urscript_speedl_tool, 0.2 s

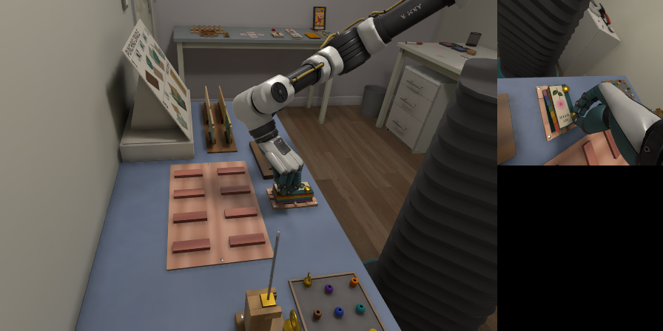R 116 490 621, -1 100 0, 81 0 -58, 1, tips 16 39 123, 24 54 125, 6 56 123, -10 40 63, -21 39 57. Base. Camera 1310, 3 57 82, 100 -5 0

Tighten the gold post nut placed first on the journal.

speedl(in_tool([0.006, 0.001, 0.001, -0.01, -0.01, 1.50]), a=5)
rq_move(255)
set_thumb([0.000, 0.000, 0.000])
set_index([0.000, 0.000, 0.000])
set_middle([0.000, 0.000, 0.000])
set_ring([0.000, 0.000, -0.013])
set_little([-0.002, 0.001, -0.008])
set_base([0.000, 0.000, 0.00])
